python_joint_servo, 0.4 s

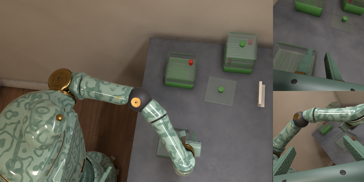R joints 52 33 -5 138 -113 92 -2, 383 -93 338, 23 94 -25, 86 -32 -40, 110. L joints 109 -2 -127 58 -140 133 94, 582 182 102, 0 77 -64, 100 1 1, 29. Torso joints 290. Base. Camera 601 -384 1801, -14 39 -91, 98 18 -8
right.servo_j([0.901, 0.568, -0.084, 2.400, -1.967, 1.613, -0.042])
right.gripper.move(0.110)
left.servo_j([1.899, -0.032, -2.222, 1.006, -2.444, 2.324, 1.637])
left.gripper.move(0.029)
torso.move(0.290)
base.move(0.000, 0.000, 0.000)

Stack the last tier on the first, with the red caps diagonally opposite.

right.servo_j([0.899, 0.568, -0.083, 2.400, -1.966, 1.612, -0.043])
left.servo_j([1.843, -0.140, -2.234, 0.861, -2.432, 2.332, 1.604])
